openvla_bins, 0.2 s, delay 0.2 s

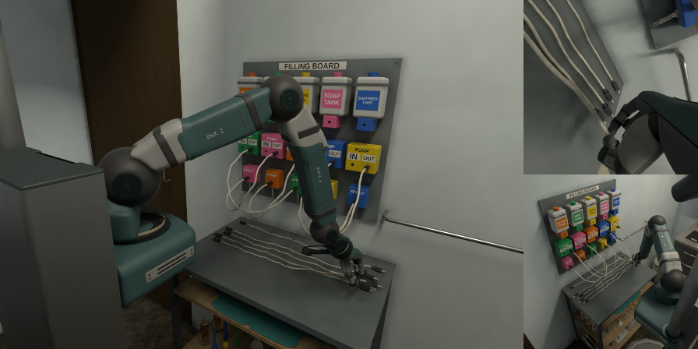R 285 324 841, 27 96 0, 66 -19 72, 0, tips 18 39 107, 19 56 108, 7 45 63. Base. Camera 591, 3 -96 -28

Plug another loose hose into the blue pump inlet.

112 106 105 113 114 124 0 129 131 126 128 126 127 128 128 128 128 128 128
